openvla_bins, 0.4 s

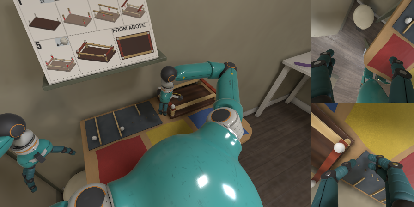R 51 33 849, -3 69 73, -33 68 -65, 27, tips 0 -23 145, 12 21 147, -12 21 147. L -360 228 550, 3 72 70, 60 -57 56, 126, tips 0 75 145, 12 -74 147, -12 -74 147. Base. Camera 719, -3 -72 -69

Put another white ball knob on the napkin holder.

88 150 135 122 101 86 54 128 128 128 128 128 128 128 128 128 128 128 128 128 128 128 255 128 128 128 128 128 128 128 128 128 128 128 128
